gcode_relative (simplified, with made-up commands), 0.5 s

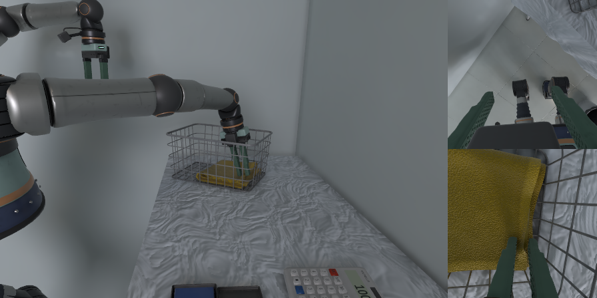R 659 -275 44, 17 -19 -97, 29 -93 23, 15. L 405 105 272, 0 0 -100, 0 -100 0, 80. Camera -75 -805 361, 74 62 -26, 65 -76 3

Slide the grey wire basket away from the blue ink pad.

T1 G91 G1 X0.0 Y0.0 Z1.0 A0.0 B0.0 C0.0 S21.7
